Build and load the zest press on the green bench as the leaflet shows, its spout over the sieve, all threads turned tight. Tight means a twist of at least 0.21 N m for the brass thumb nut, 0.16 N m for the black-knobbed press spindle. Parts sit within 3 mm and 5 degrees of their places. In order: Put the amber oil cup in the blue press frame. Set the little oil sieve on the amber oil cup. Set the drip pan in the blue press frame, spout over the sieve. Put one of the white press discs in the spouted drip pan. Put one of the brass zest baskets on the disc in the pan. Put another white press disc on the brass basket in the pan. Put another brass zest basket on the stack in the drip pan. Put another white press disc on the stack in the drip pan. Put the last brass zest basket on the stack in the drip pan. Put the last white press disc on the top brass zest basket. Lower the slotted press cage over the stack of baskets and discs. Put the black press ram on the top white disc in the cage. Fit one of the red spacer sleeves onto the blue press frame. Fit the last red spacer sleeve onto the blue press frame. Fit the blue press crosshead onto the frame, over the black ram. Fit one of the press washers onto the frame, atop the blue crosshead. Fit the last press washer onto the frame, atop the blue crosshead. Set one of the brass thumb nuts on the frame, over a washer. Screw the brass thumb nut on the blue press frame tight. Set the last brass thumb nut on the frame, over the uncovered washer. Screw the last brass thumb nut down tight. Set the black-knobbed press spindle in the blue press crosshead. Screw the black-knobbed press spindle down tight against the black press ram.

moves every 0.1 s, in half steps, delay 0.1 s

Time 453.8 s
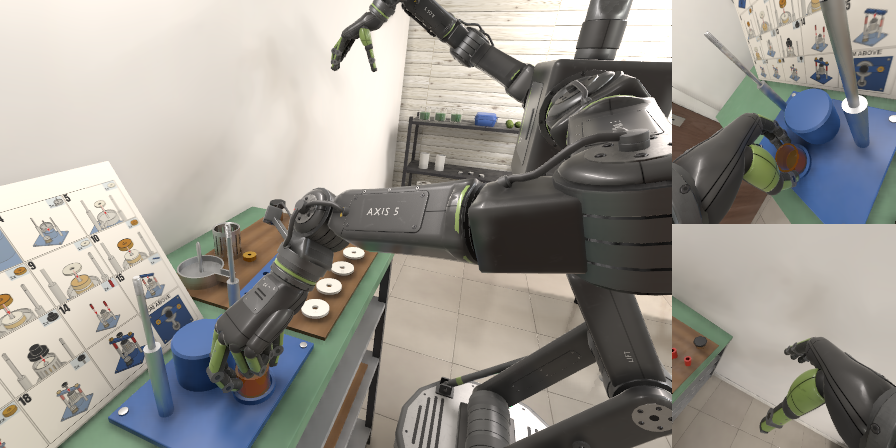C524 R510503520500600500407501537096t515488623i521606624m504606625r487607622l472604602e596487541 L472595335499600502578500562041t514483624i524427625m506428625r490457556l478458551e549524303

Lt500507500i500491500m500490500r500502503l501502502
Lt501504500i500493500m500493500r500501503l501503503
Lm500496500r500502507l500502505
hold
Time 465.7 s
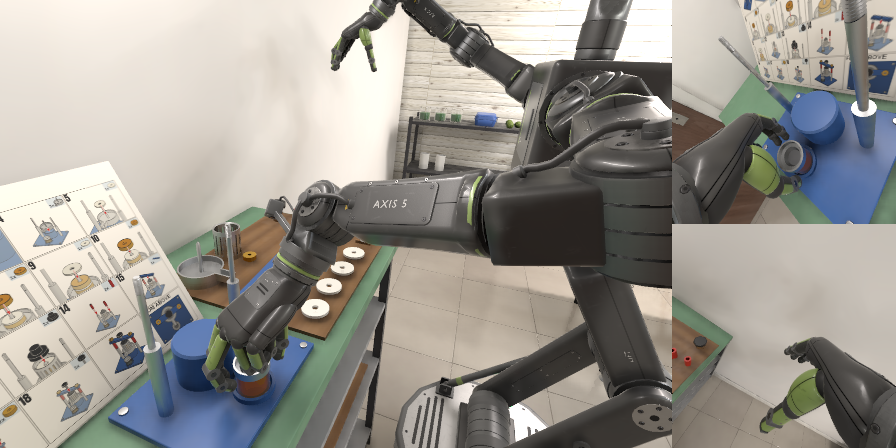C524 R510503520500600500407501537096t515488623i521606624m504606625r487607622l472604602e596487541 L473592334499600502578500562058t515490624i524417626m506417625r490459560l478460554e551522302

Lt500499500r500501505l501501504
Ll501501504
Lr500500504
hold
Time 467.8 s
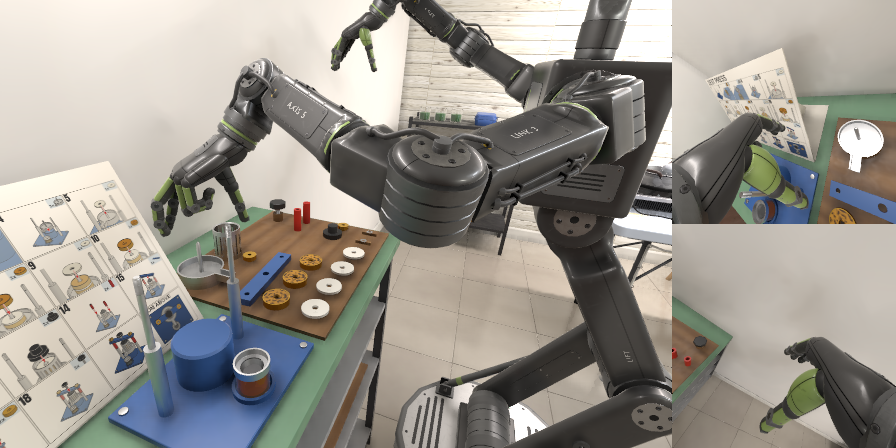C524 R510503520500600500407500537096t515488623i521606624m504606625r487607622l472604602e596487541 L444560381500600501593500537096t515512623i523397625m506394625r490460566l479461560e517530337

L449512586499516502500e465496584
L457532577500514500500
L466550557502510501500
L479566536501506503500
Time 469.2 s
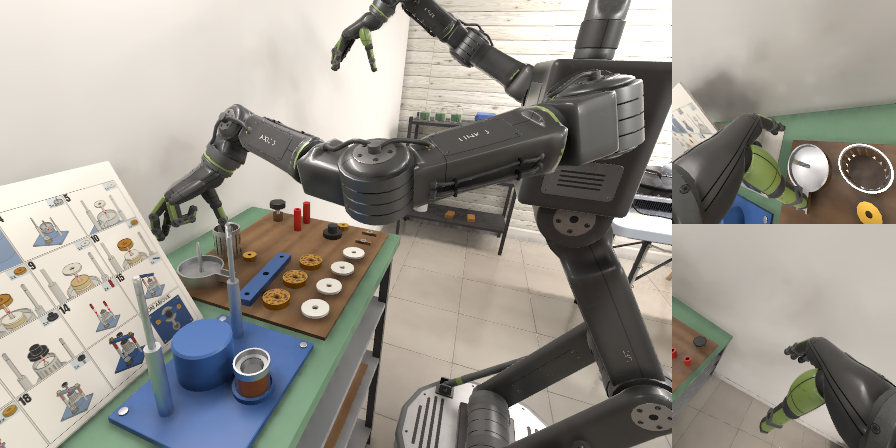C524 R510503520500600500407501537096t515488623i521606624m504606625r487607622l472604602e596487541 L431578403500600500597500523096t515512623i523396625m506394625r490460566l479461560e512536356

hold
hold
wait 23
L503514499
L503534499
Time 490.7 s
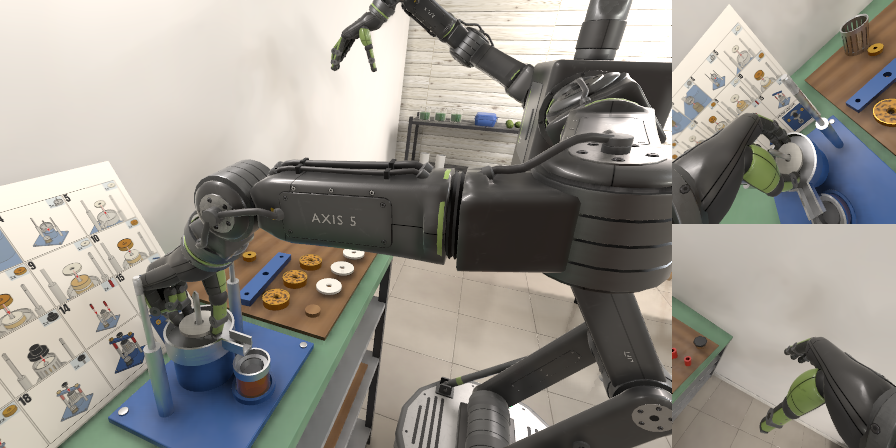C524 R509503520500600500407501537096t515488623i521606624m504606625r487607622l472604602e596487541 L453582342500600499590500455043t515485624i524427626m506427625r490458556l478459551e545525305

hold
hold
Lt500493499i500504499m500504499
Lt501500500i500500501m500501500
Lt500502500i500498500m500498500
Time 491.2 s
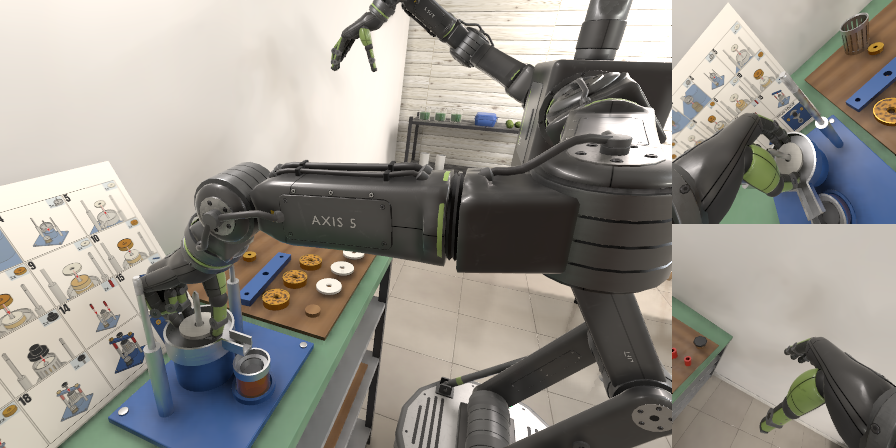C524 R510503520500600500407501537096t515488623i521606624m504606625r487607622l472604602e596487541 L453582342500600499590500455044t515486624i524426626m506427625r490458556l478459551e545525305

Lt500504500i500496500m500495500
Lt499505500i500491499m500492500r500501502l500501501
Lt499503500i500493499r500503503l500501504
Lt500499500i500496500r500501506l500501503
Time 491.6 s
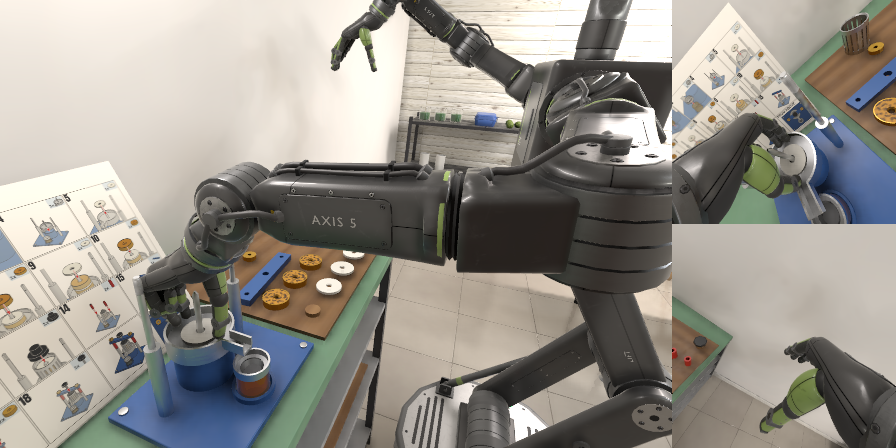C524 R510503520500600500407500537096t515488623i521606624m504606625r487607622l472604602e596487541 L453582342500600499590500456054t515489624i524420625m506421625r490459558l478459553e545525305

Li500498500r500501504l501502503
Lt500498500m500497500r500501503l501501504
Lr500500502l501501504
Li500498500m500496500r500500502
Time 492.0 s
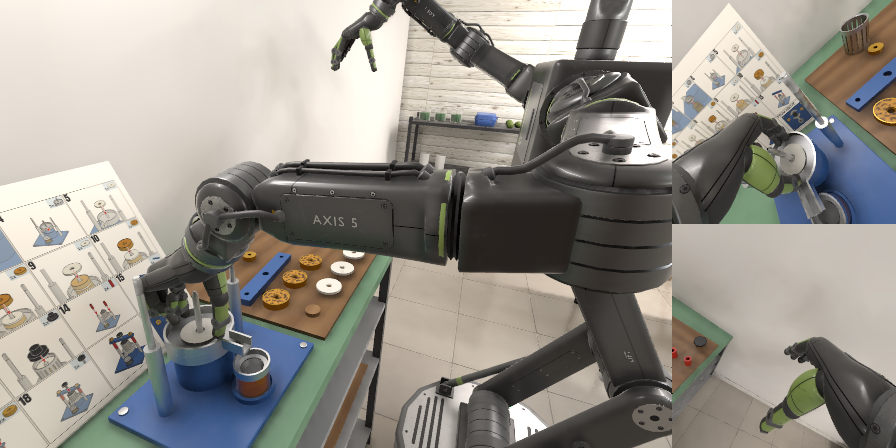C524 R510503520500600500407500537096t515488623i521606624m504606625r487607622l472604602e596487541 L453582342500600499590500456053t515488624i524420625m506420625r490461563l479461558e545525305

Lr500500502l500500502
Lm501496501r500500502
L501484503t500509500i500488500m501486500
L501460503i500486499m501484500
L501430503i500486499m500485500r500499501
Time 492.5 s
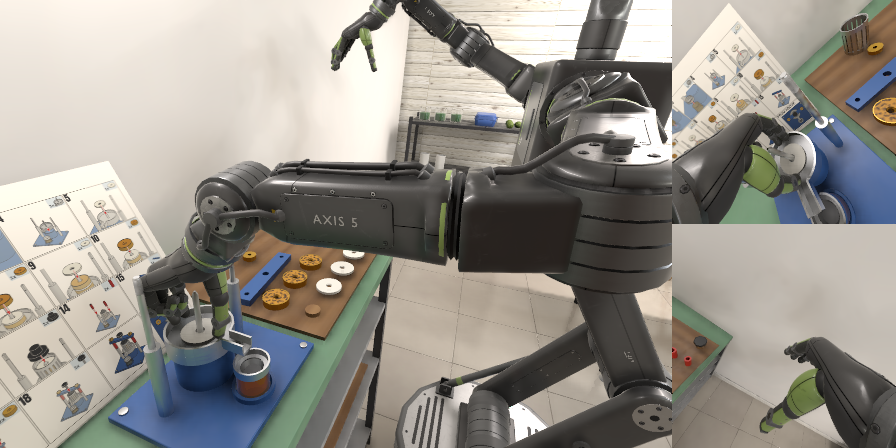C524 R510503520500600500407501537096t515488623i521606624m504606625r487607622l472604602e596487541 L453580342500600499590500456063t515492624i524414626m507412625r490460565l479461560e545525305

L504408505i500497500m499499500
L510400518500504500500i500503500m499504500
L520404537500508500500i500505501m500505500
L529430561500514500500m500503500
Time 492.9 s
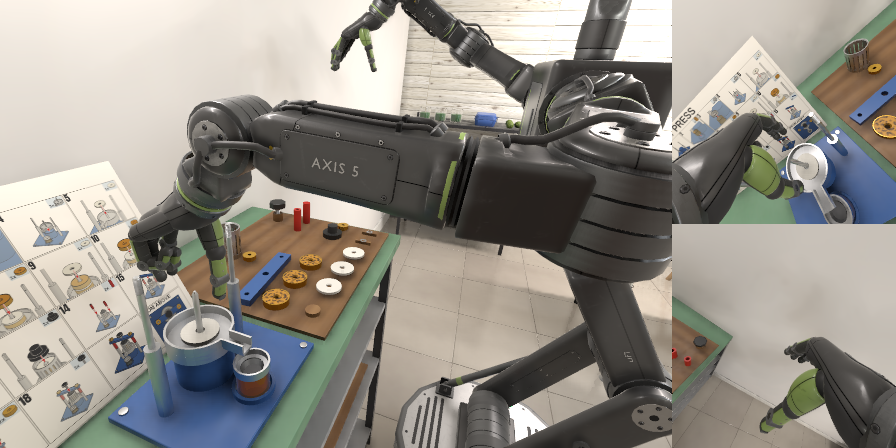C524 R510503520500600500407501537096t515488623i521606624m504606625r487607622l472604602e596487541 L454562345499600500589500454074t515496624i524408625m506408625r491460566l479461560e545522305

L538468581500518500500e490496506
L543502593500522500500e489500507
L542522594500522500500
L543532593501522498500
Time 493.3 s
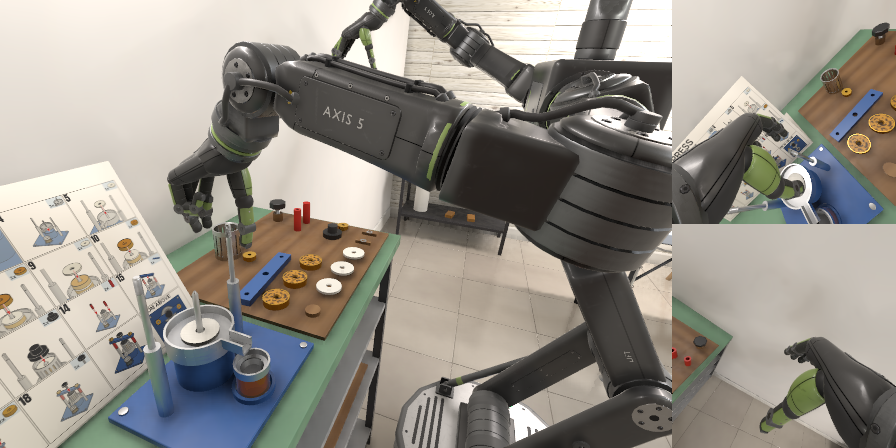C524 R510503520500600500407500537096t515488623i521606624m504606625r487607622l472604602e596487541 L461556360499600499583501444072t515497624i524410626m506410625r491460566l479461560e543521306

L543536593501522498500
L543534593500522500500
L541534592500520500500
L541534592501520498500
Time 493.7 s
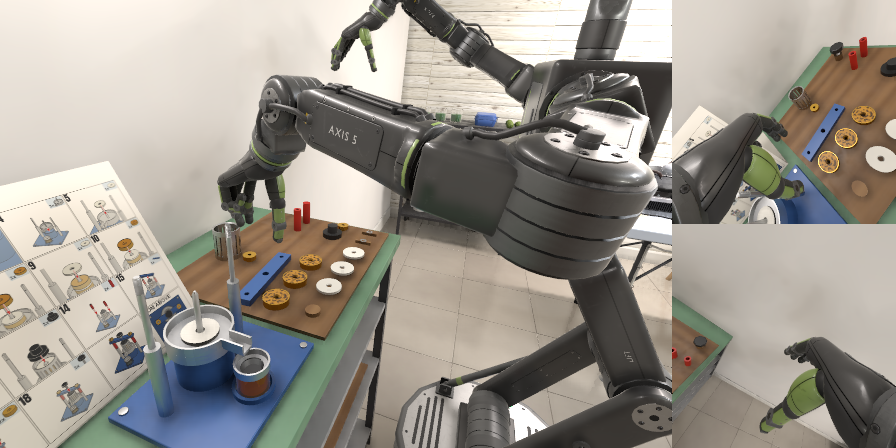C524 R510503520500600500407501537096t515488623i521606624m504606625r487607622l472604602e596487541 L470565383499600499571500429072t515497624i524410626m506410625r491460566l479461560e537527311

L543534593501522498500
L544534591502522501500
L542536590502520501500e467526541
L537542582500518500500
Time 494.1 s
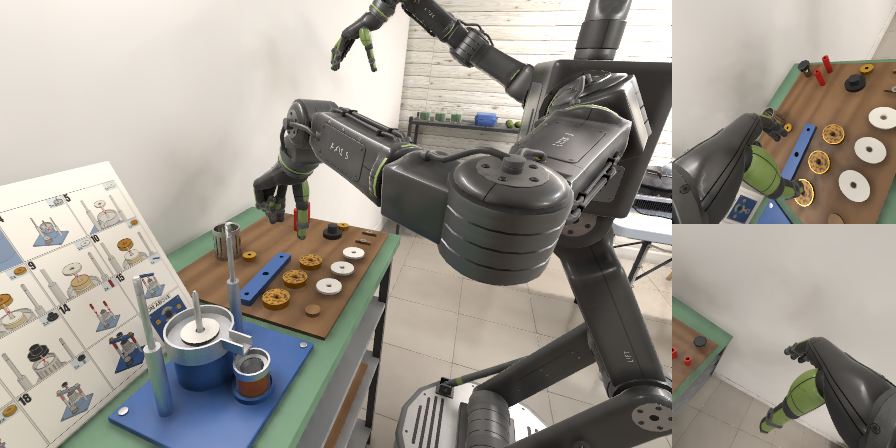C524 R510503520500600500407501537096t515488623i521606624m504606625r487607622l472604602e596487541 L478572400500600500560500420072t515497624i524410626m506410625r491460566l479461560e532532317

L533552573500516500500
L527564556500514500500
L519570535502508501500
L511560516502504501500
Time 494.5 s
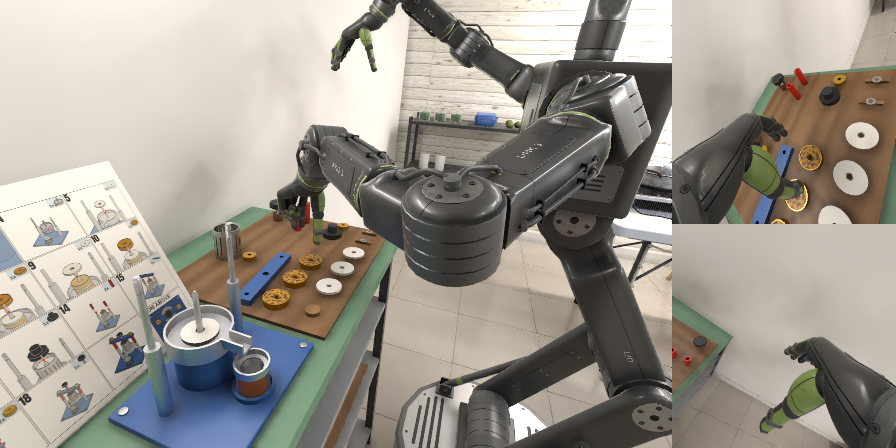C524 R510503520500600500407501537096t515488623i521606624m504606625r487607622l472604602e596487541 L485586417500600499549499413072t515497624i524410626m506410625r491460566l479461560e527541327

L506544506
L502524501
hold
L503500499
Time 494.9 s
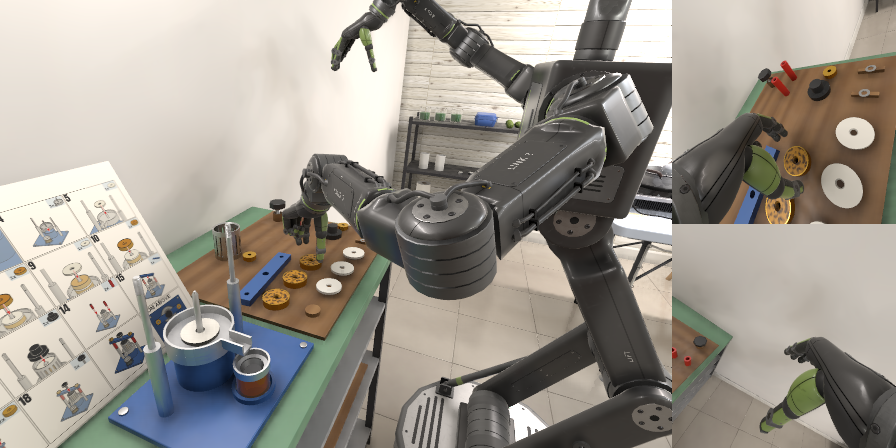C524 R510503520500600500407500537096t515488623i521606624m504606625r487607622l472604602e596487541 L486594419500600500548500412072t515497624i524410626m506410625r491460566l479461560e527544327

L503498499
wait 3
L501498498
hold
L501498498
hold
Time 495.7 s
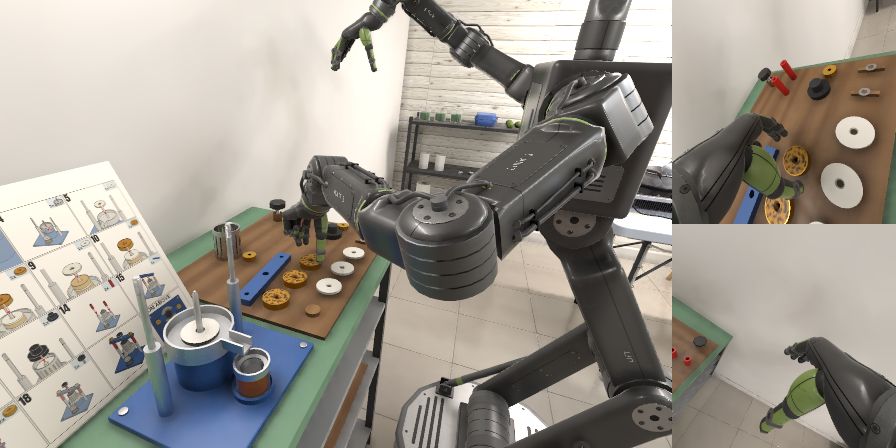C524 R510503520500600500407501537096t515488623i521606624m504606625r487607622l472604602e596488541 L486594418500600500548500412072t515497624i524410626m506410625r491460566l479461560e527544327

hold
L502512501t500494500i500503500m500505500
L502526501
L503530499i500503500m500505500
L503524499500502500500t500495500i500503500m500505500
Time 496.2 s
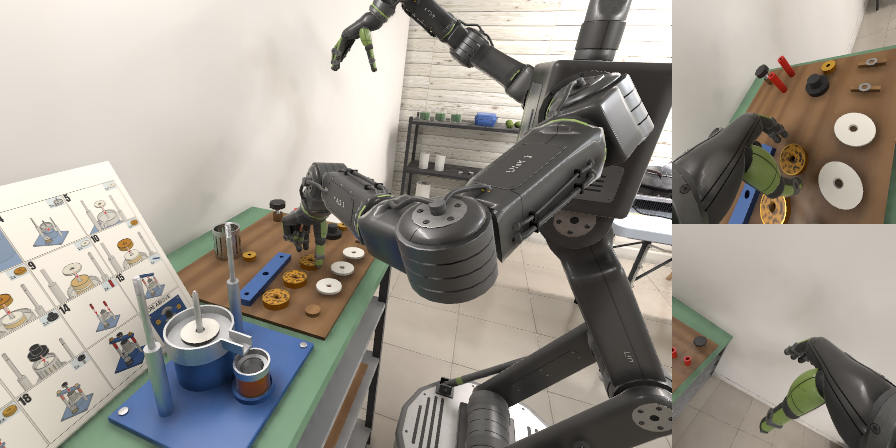C524 R510503520500600500407501537096t515488623i521606624m504606625r487607622l472604602e596488541 L486598418500600500548500412063t515492624i524412626m506414625r491460566l479461560e528545328

L502512501t500495500i500503500m500505500
Li500504500m500505500
Lt499496500i500504500m500505500
Lt499496500i500504500m500505500
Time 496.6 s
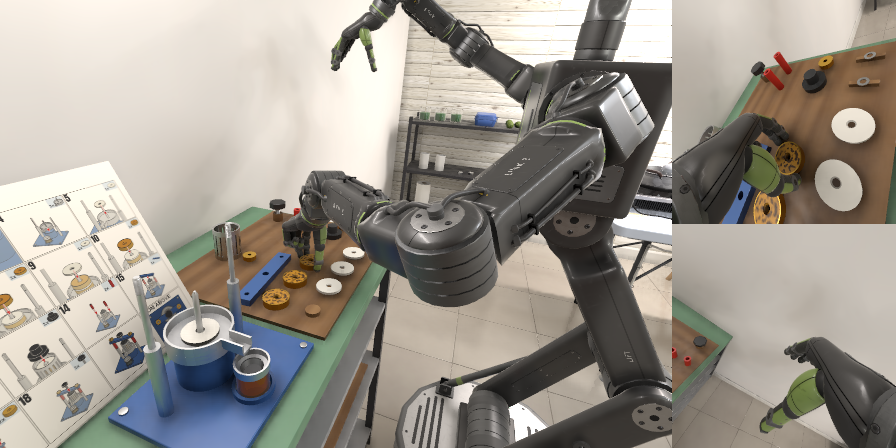C524 R510503520500600500407501537096t515488623i521606624m504606625r487607622l472604602e596487541 L486601419500600500547500412053t515486624i524417626m506421625r491460566l479461560e528546328

Li500504500m500505500
L501498498t500496500i500505500m500505500
Lt500501500i500505500m501500500
Li500505500m500499500
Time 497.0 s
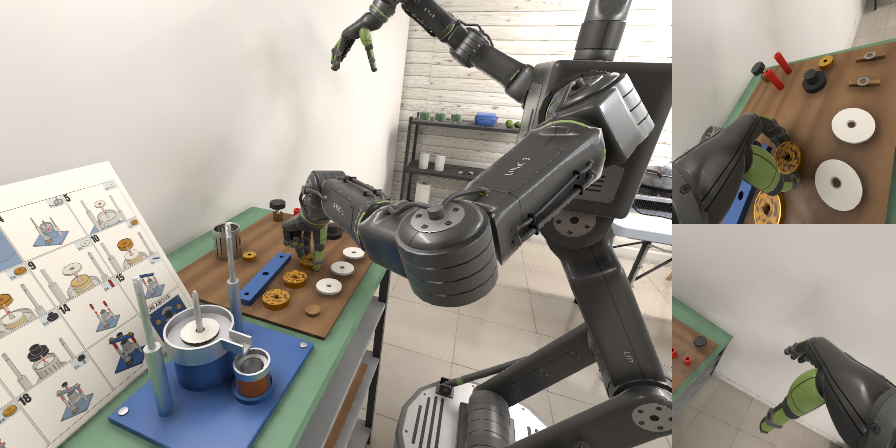C524 R510503520500600500407501537096t515488623i521606624m504606625r487607622l472604602e596487541 L486601419500600500547500412046t515484624i524422626m506424626r491460566l479461560e528546328

Li500506500
Li500501500m500501500
Lt501493499i500502499m500504499r500500499l500500499
Lt501487499i499504499m500506499r500500497l500500497
Lt501484498i499507499m499507498l501500497
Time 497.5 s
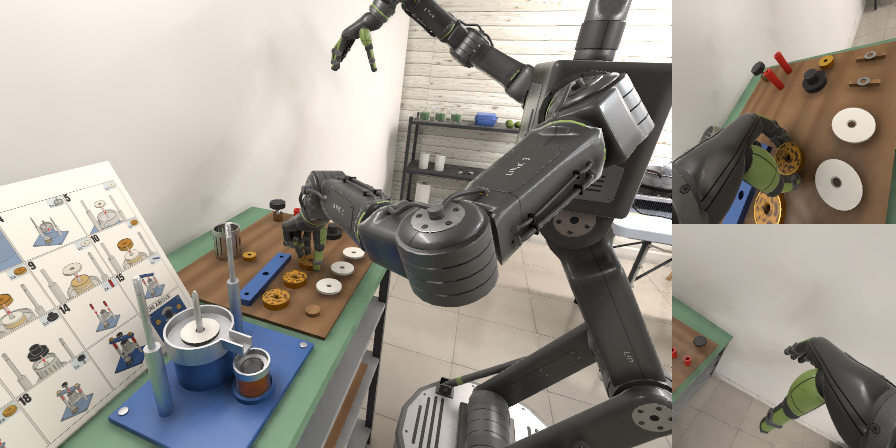C524 R510503520500600500407501537096t515488623i521606624m504606625r487607622l472604602e596488541 L486601418500600500547500412046t515486624i524425626m507424625r491460566l479461560e528546328

Lr499500497
L503494499t501485498i499509499m500508498r499500497l501499497
L503472499
L501446498500498500500r500500497
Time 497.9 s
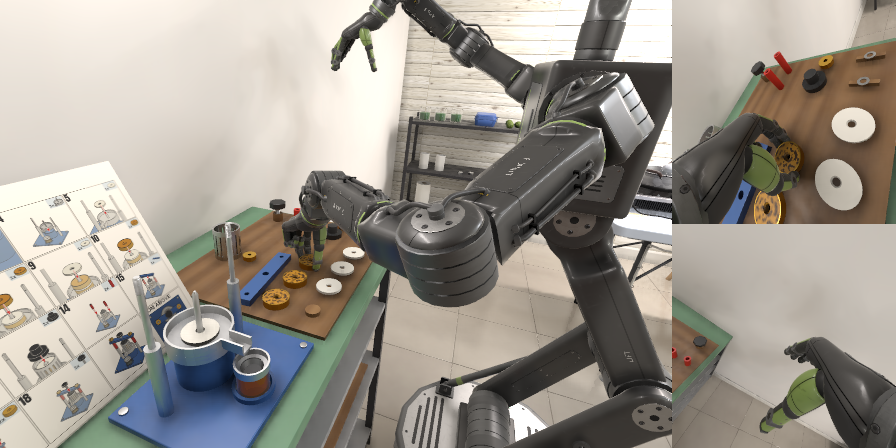C524 R510503520500600500407501537096t515488623i521606624m504606625r487607622l472604602e596488541 L486600418500600500547500412043t515483624i523426626m506425625r490460561l479460555e528545328

L496422491500496500500r500499497l500500498
L492404479500496500500
L486404461500492500500r500499497l500500498
L480412447500488500500e508452470
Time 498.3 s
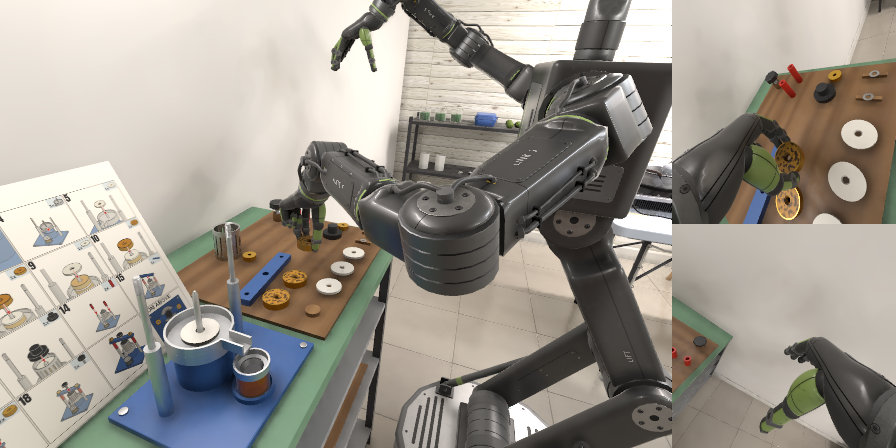C524 R510503520500600500407501537096t515488623i521606624m504606625r487607622l472604602e596487541 L484583415500600500550500413043t515484624i523426626m506426625r490459558l479460553e528538324

L474424434500484500500
L467432422500482500500r500499499l500499499
L465442417499482497500
L465446414499480497500
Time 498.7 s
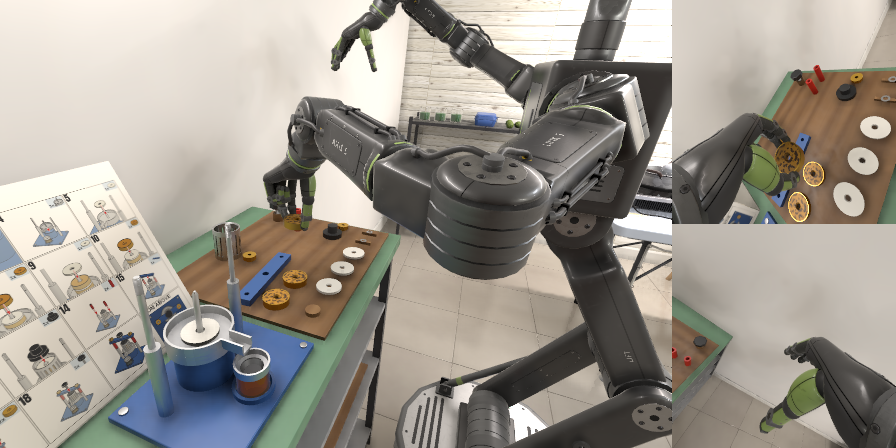C524 R510503520500600500407500537096t515488623i521606624m504606625r487607622l472604602e596488541 L478567400500600500560500420043t515484624i523426626m506426625r490458557l478459551e533529316

L465446417500480500500
L465446417500480500500
L466446415498480499500
L466448415498480499500
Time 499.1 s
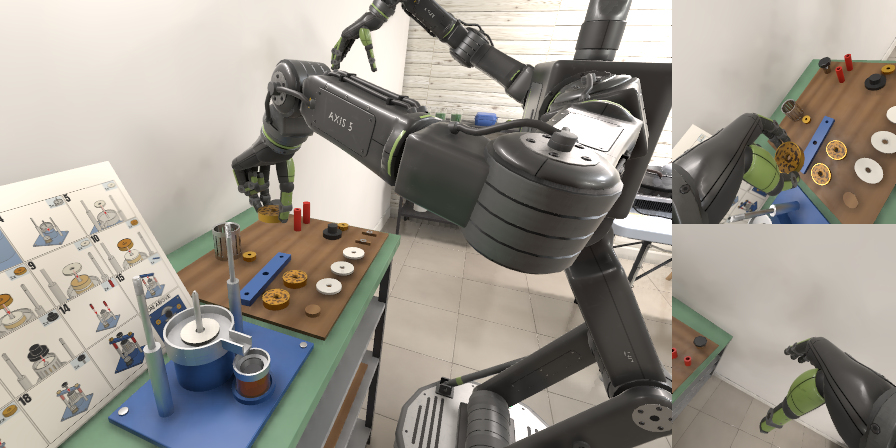C524 R510503520500600500407501537096t515488623i521606624m504606625r487607622l472604602e596488541 L471557384501600500570500429043t515484624i523426626m506426625r490458556l478459551e537525311

L466446415499482502500
L466448415499482502500
L466450415498480499500
L465458417498480499500
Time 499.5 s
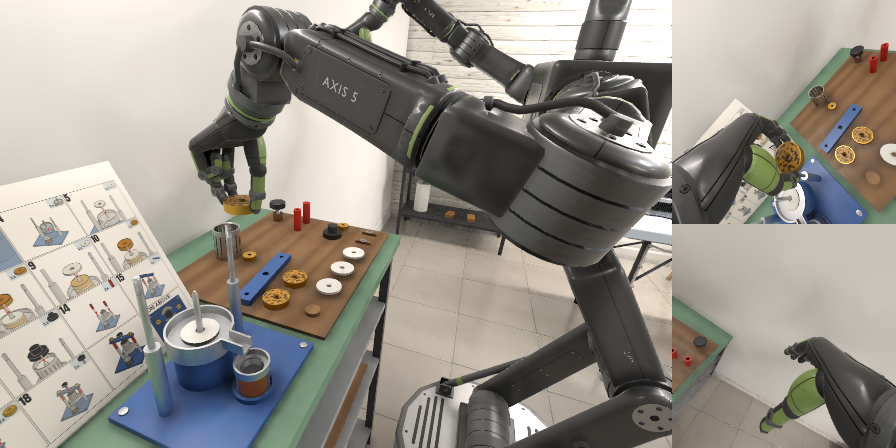C524 R510503520500600500407501537096t515488623i521606624m504606625r487607622l472604602e596488541 L462545362501600500581500441043t515484624i523426626m506426625r490458556l478459551e540521308

L466482420500480500500t500485497r500499499l500499500
L469512426500482500500
L479542446497488501500
L491564469497492501500
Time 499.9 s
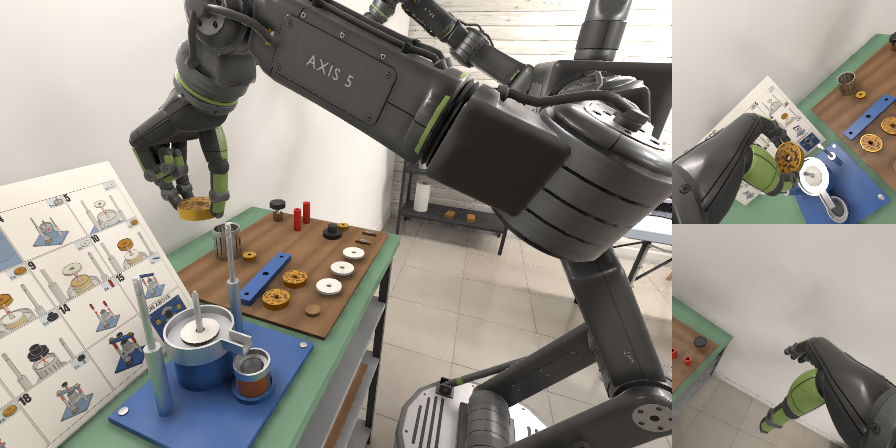C524 R509503520500600500407501537096t515488623i521606624m504606625r487607622l472604602e596488541 L455544345502600501588499453043t514484624i523426626m506426625r490457556l478458551e541521307

L497574485
L502568497
L503550502
L503532502e502494497
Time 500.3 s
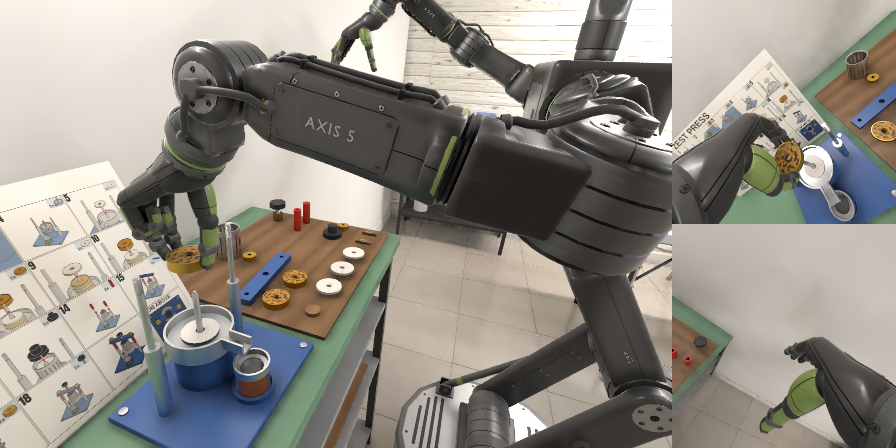C524 R510503520500600500407501537096t515488623i521606624m504606625r487607622l472604602e596488541 L453560342502600500589498455043t514484624i523426626m506426625r490457556l478458551e544522306

L503514502e503496499
hold
L503500502
hold
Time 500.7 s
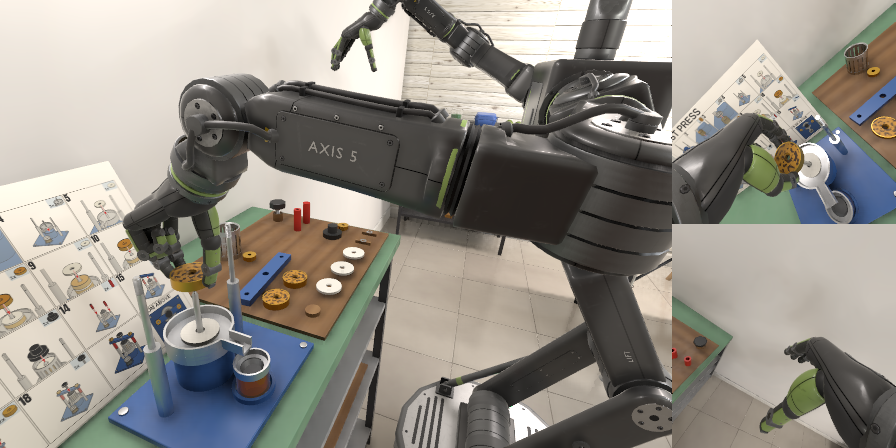C524 R510503520500600500407500537096t515488623i521606624m504606625r487607622l472604602e596487541 L454563342502600500589498455043t514484624i523426626m506426625r490457556l478458551e545522305

hold
hold
L503496502
hold
L503496502
L503496502
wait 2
L503510502
L502520501502498501500
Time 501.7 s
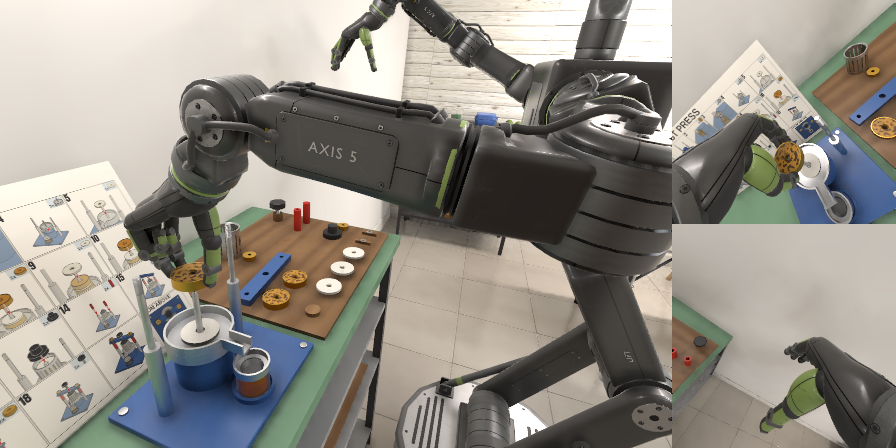C524 R510503520500600500407501537096t515488623i521606624m504606625r487607622l472604602e596487541 L454563342502600500589498455043t514484624i523426626m506426625r490457556l478458551e545522305

L502522501
L502520501
L503530502
L503540502
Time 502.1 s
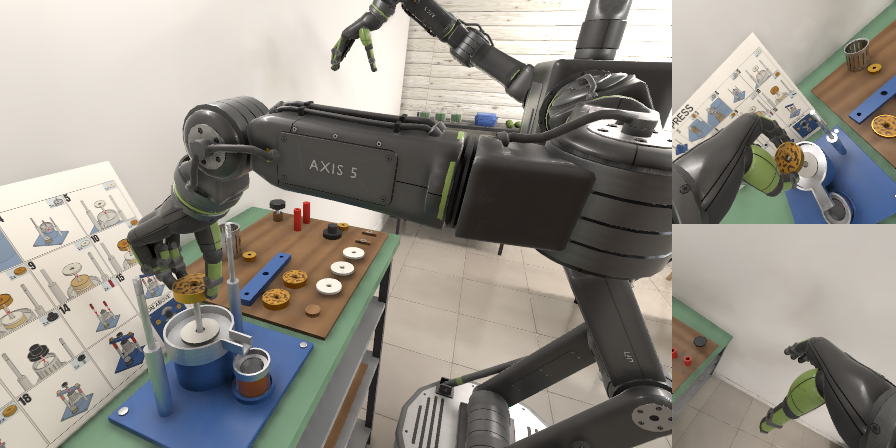C524 R510503520500600500407501537096t515488623i521606624m504606625r487607622l472604602e596487541 L453569343501600501590499456043t514484624i523426626m506426625r490457556l478458551e545523305

L503550499t502485498
L502550501
L502540501
L503526499
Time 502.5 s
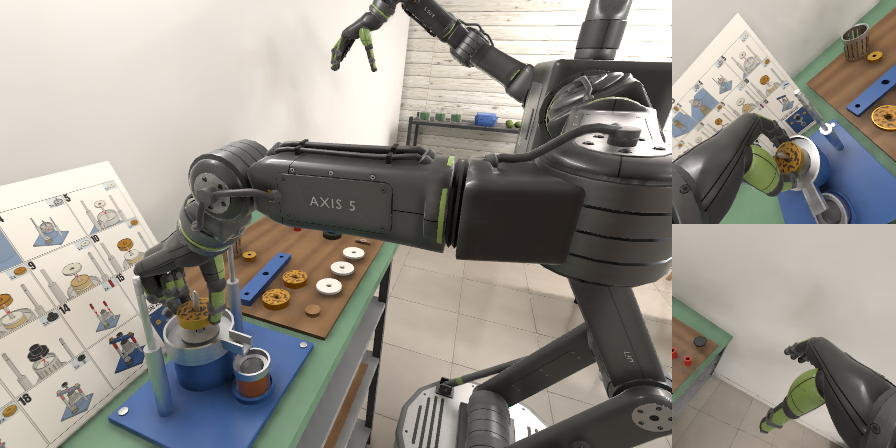C524 R510503520500600500407501537096t515488623i521606624m504606625r487607622l472604602e596487541 L453580343501600500590499456043t515484624i523426626m506426625r490457556l478458551e545525306

L504512500
hold
hold
hold
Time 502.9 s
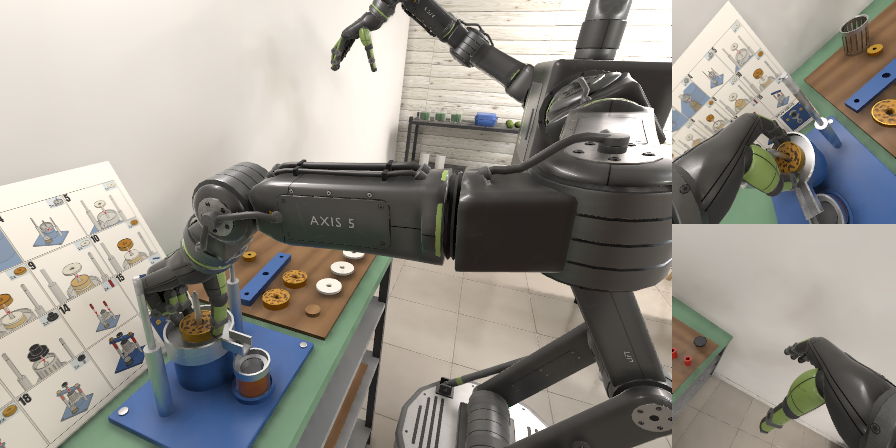C524 R510503520500600500407501537096t515488623i521606624m504606625r487607622l472604602e596487541 L453583343501600501590499456043t515484624i523426626m506426625r490457556l478458551e545525305

hold
Lt501488499i500506499m500505499
Lt500496500i500502500m500502500
Lt500501500i500499500m500499500
Lt500503500i499497500m500497500
Lt500505500i500495500m500495500
Li500493500m500494500r500502504l501502502
Lt500501500i500495500m500496500r500501504l500501503
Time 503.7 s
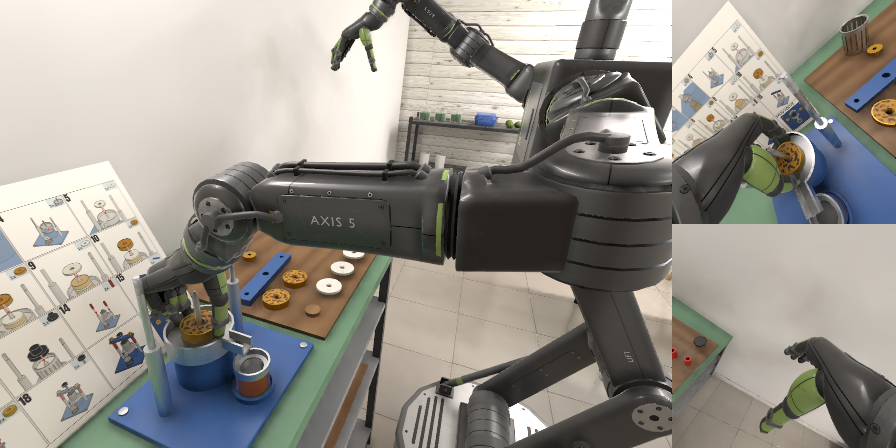C524 R510503520500600500407501537096t515488623i521606624m504606625r487607622l472604602e596487541 L453583343501600500590499456049t515487624i523423626m507423625r490457556l478458551e545525305

Li500498500m500496500r500502507l501502505
Lt501500500
Li500499499m500496500r500500504l500500502
Lr500500502l500500502
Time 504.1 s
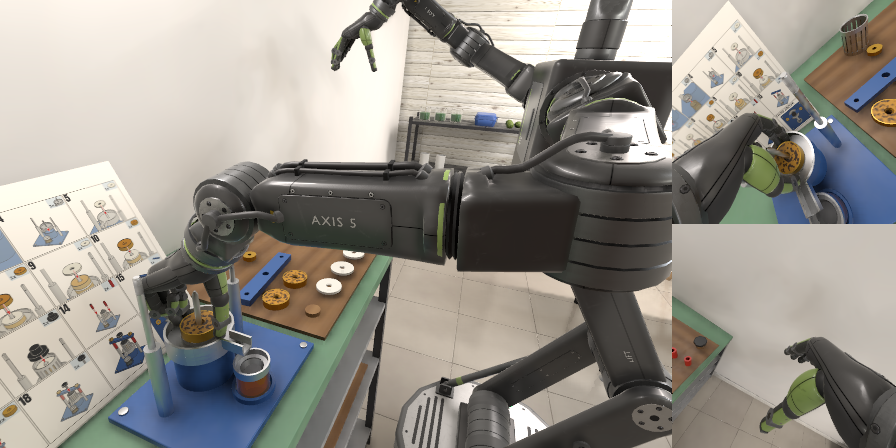C524 R510503520500600500407500537096t515488623i521606624m504606625r487607622l472604602e596487541 L454583342501600500590499456053t515488624i523420626m507420625r490459563l479460556e545525305

Li500498499m500496501r500500502
Ll500500502
L501494503t500505500i501492500m499490501r500500502
L501472503t500509500i501487500m499484500l500500501
L501446503i501486500m499483500
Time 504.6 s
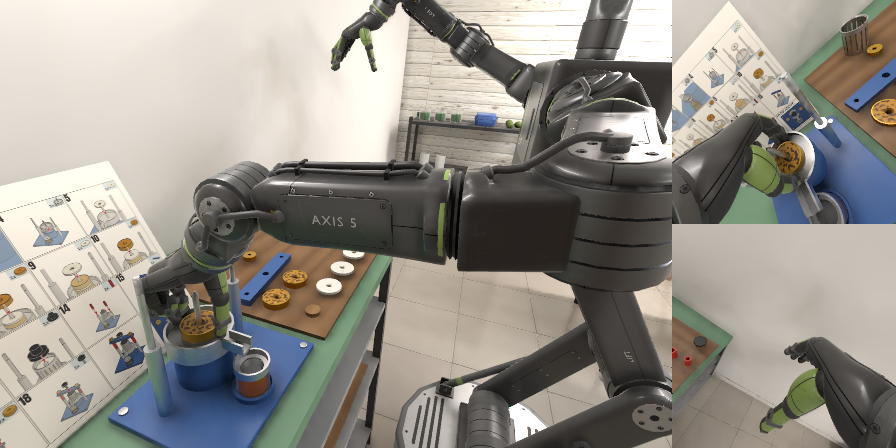C524 R510503520500600500407500537096t515488623i521606624m504606625r487607622l472604602e596487541 L454582342501600500590499456057t515490625i524417625m506417625r490459566l478460559e545525305

L501418503i500491500m500493500l501501501
L504400509500502500500i500501500m501503500
L513400529500506500500i499504501m501506500
L522416553500508500500
